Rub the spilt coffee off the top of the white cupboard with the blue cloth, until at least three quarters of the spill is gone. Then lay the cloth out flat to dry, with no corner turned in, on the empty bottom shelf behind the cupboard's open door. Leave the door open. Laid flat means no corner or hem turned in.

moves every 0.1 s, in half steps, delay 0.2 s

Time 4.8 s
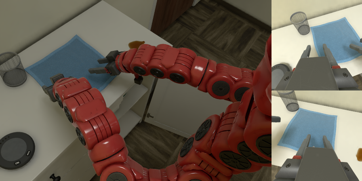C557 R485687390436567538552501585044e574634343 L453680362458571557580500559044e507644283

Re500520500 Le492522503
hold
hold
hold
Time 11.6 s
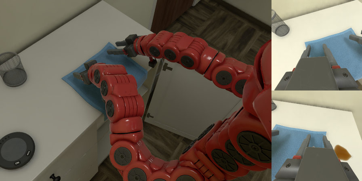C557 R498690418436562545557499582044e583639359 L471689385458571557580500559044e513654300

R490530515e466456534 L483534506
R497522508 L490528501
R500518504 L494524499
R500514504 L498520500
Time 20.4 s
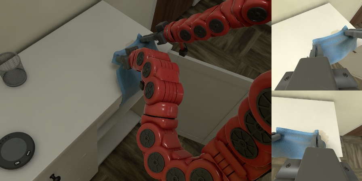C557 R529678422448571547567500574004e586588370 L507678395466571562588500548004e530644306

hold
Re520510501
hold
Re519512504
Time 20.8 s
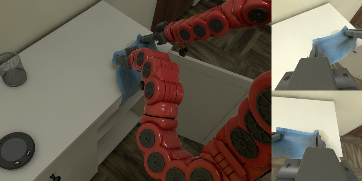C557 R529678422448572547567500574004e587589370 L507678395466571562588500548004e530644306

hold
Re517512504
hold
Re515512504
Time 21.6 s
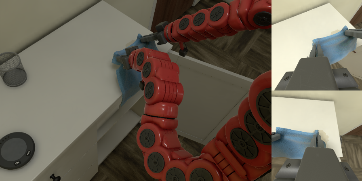C557 R529678422448571547567500574004e591591370 L507678395466571562588500548004e530644306

hold
R511504493500496500500 L511502493500502500500
R522512485498490498500 L524512485498504500500
R539526471498478496500 L545528470498506498500
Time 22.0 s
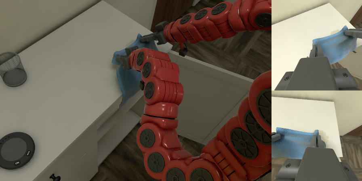C557 R529678422448571547567500575004e593592370 L507678395466571562588500548004e530644306

R553536459495466495500 L563540458498510498500
R565544454493460493500e572520525 L572546451498510496500
R566544449493460493500e557512523 L570546449496510497500
R560540450495462495500e541508521 L565544452
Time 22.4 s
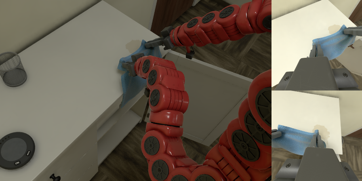C557 R538685415444575535552500585004e603596372 L517685388470572562590500544004e535647299

R555536455497466494500e532504516 L553538457496504499500
R551532459497472494500e522504515 L546532464
R536522469498480496500e511500511 L531518476498502498500
R522510483e503498508
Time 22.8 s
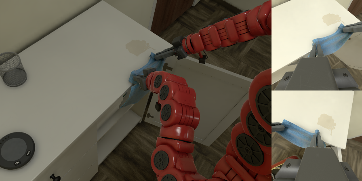C557 R546691409441577524537500593004e610597374 L525691382472574561591500542004e540649291

Re497500506
hold
hold
hold
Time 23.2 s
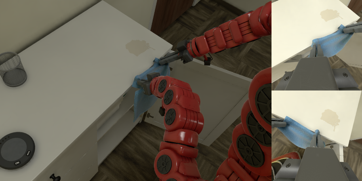C557 R548692407440577521533500594004e610597375 L527692381472574561591500542004e541649290

hold
hold
hold
R501498496
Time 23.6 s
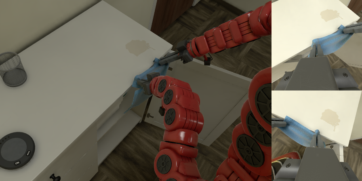C557 R548692407440577521533500594004e610597375 L527692381472574561591500542004e541649290

hold
hold
hold
hold
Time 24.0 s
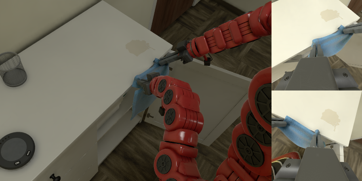C557 R548692407440578521533500594004e610597375 L527692381472574561591500542004e541649290

hold
R502500498 L502500498
R502504498e496506502 L502504498e498508502
R502512498e496514502 L502512498e498516502
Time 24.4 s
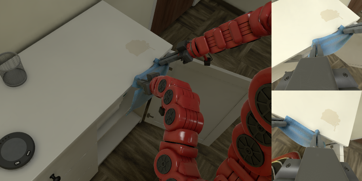C557 R548692407440577521533500594004e610597375 L527692381472574561591500542004e541649290

R502520498e496522502 L502520500e498524502
R500528500e496530502 L502528500e498532502
R500536500e498540502 L502538500e498540502
R500546498e498548502 L502546498e500550502
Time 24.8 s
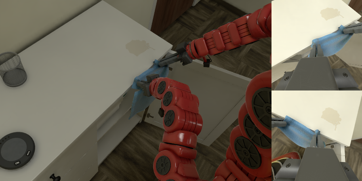C557 R548696407440577521533500594004e610601375 L527695381472574561591500542004e541653290

R502552498e500556502 L500552498e500554502
R502560498e500562504 L500558498e500558500
R502566498e503568506 L500566500e498560500
R502562498e500564504 L502562500e498558500
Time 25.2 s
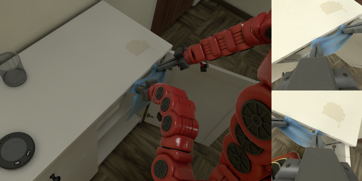C557 R548705407440578521533500594004e610609375 L527704381472574561591500542004e541661290

R502558498e500560504 L502558498e498556502
R502550500e500554502 L502552498e500554500
R502550498e500554502 L502552498e500554500
R502550498e500554502 L502552498e498554502
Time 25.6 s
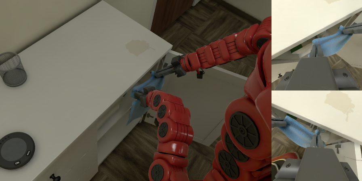C557 R548715407440578521533500594004e610620376 L527715381472574561591500542004e541671290

R502548498e498552502 L502550498e498554502
R502550500e498552502 L500552498e498554502
R502548500e498552502 L500550498e498554502
R502552498e498556502 L500552498e498554502
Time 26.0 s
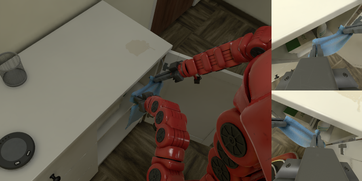C557 R548724407440577521533500594004e610629376 L527724381472574561591500542004e541680290

R502550498e498554502 L502550498e500554502
R502550498e498552502 L502550500e500554502
R500552498e498554502 L502552500e500554502
R500552498e500556502 L502552500e498554502
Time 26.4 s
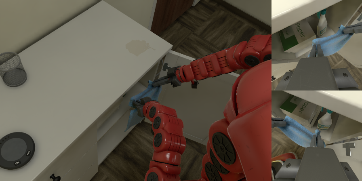C557 R548734407440577521533500594004e610638376 L527734381472574561591500542004e541689290

R500552498e500554502 L502552498e498554500
R502548498e500552500 L500550498e498554500
R502552498e498554502 L500552498e498554500
R502552498e498554502 L500552500e498554502
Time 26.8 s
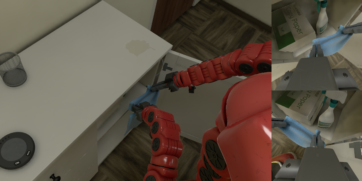C557 R548742407440578521533500594004e610647376 L527742381472574561591500542004e541698290

R502552498e498554502 L502550500e498554502
R502552500e500554502 L502552500e500556502
R502550500e500554502 L502550498e500554500
R502552500e500556502 L502554498e500554500
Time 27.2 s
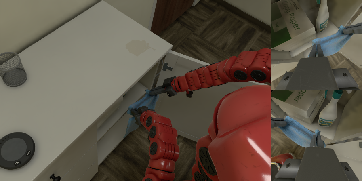C557 R548753407440578521533500594004e610656376 L527752381472574561591500542004e541707290

R500550498e498552502 L500550498e498552500
R502552498e500554502 L500552500e498554502
R500552498e500554502 L500552500e498554502
R502548498e500552502 L502550500e498554502
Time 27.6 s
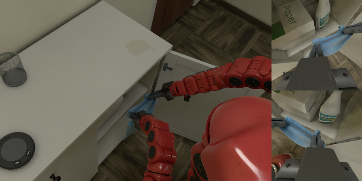C557 R548761407440577521533500594004e610665376 L527760381472574561591500542004e541716290

R500548500e498550502 L502548498e500552500
R502548500e498550502 L502548498e500552500
R502552498e498554502 L500550498e498552500
R502552498e500556502 L500552500e498554502
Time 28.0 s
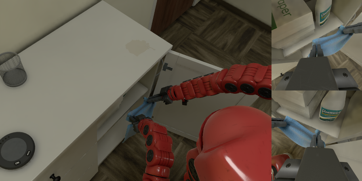C557 R548769407440577521533500594004e610674376 L527769380472574561591500542004e541725290

R502550498e500554502 L500552500e498554502
R500548500e500552502 L502550500e500552502
R500546498e498548502 L502546498e500550500
R500546498e498550502 L502546498e498550500
